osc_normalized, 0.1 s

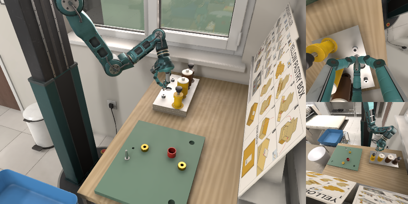R 383 238 120, 0 -1 -100, -74 67 -1, 6, tips 0 -12 151, 9 5 152, -10 6 152. Base. Camera 793 -720 810, -35 71 -61, 90 44 -1

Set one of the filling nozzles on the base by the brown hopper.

[-0.010, 0.143, 0.003, 0.001, 0.001, -0.008, 1.00, 0.000, 0.000, 0.000, 0.000, 0.000, 0.000, 0.000, 0.000, 0.000, 0.000, 0.000, 0.000]
